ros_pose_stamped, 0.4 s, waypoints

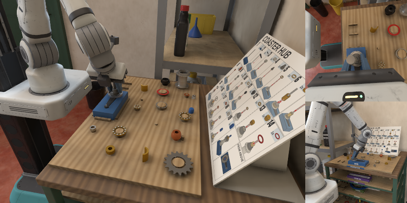R 405 -105 928, 2 50 -86, 100 -4 0, 26. Camera 618 -668 1241, -11 84 -52, 99 16 4
pose: {position: {x: 0.4049, y: -0.1052, z: 0.9285}, orientation: {x: -0.698, y: -0.668, z: -0.187, w: 0.181}}
gripper: {position: 0.0262}

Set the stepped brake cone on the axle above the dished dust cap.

pose: {position: {x: 0.4049, y: -0.1053, z: 0.9280}, orientation: {x: -0.697, y: -0.668, z: -0.187, w: 0.181}}
gripper: {position: 0.0412}
